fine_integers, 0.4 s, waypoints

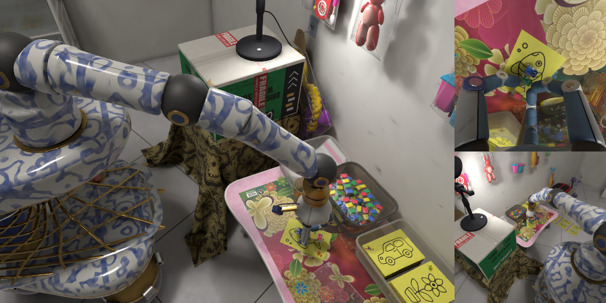R 604 -311 290, 5 -3 -100, 73 69 2, 14, tips 0 -26 134, 7 6 133, -7 6 133. Camera 257 -671 1089, 22 65 -72, 94 -35 -3
60398,-31061,29041,12218,28278,-150,1376,0,-2626,13418,676,606,13318,-691,622,13315

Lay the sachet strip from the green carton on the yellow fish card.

60402,-31060,28212,12224,28276,-146,58,0,-1852,13053,223,137,12921,-291,141,12915
